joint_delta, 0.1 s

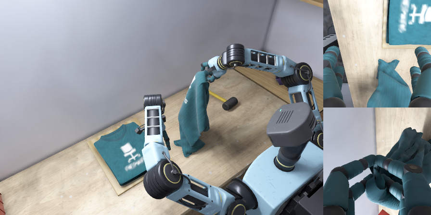R joints 135 21 -90 79 -86 92 59, 537 -63 1357, 64 -1 -77, -77 2 -64, 0, tips 19 -7 128, 19 3 127, -19 9 129, -19 -9 130. L joints -31 137 44 91 -51 92 31, 469 269 1191, -1 0 -100, 100 -1 -1, 112, tips 19 66 131, 19 -66 131, -19 -66 131, -19 66 131. Torso joints 725. Base. Camera -115 589 2049, 61 -37 -71, -56 -83 -5

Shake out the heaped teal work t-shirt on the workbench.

R532490508480468490481500t500517491i500476483m500471480r500530480
